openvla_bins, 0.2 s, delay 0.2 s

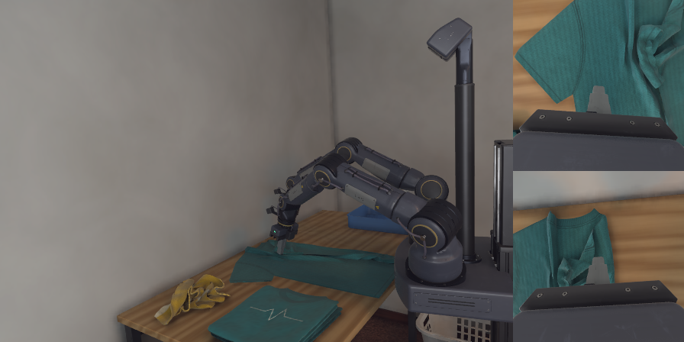R 130 259 1871, -21 92 34, 59 -16 79, 0. L 97 321 1617, -14 92 38, 75 -15 64, 0. Base. Camera 1404, -8 -99 -15

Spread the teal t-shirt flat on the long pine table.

125 144 135 128 128 130 0 117 140 141 138 126 136 0 128 128 128
